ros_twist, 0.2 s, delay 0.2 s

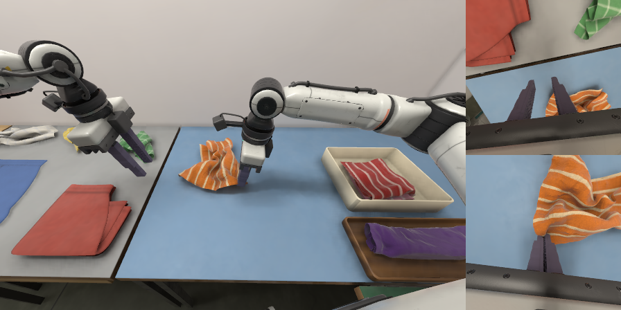R 451 -129 49, 7 13 -99, 93 -36 2, 2. L 521 129 113, 6 -18 -98, 95 -30 11, 36. Base. Head -15 42. Camera 151 -22 437, 72 -19 -67, -26 -97 0

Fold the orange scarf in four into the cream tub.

right_twist: {linear: {x: -0.092, y: -0.055, z: 0.006}, angular: {x: 0.02, y: 0.00, z: -0.14}}
right_gripper: {position: 0.000}
left_twist: {linear: {x: 0.000, y: 0.000, z: 0.000}, angular: {x: 0.00, y: 0.00, z: 0.00}}
left_gripper: {position: 0.036}
cmd_vel: {linear: {x: 0.000, y: 0.000}, angular: {z: 0.00}}
head: {pan: 0.00, tilt: 0.00}
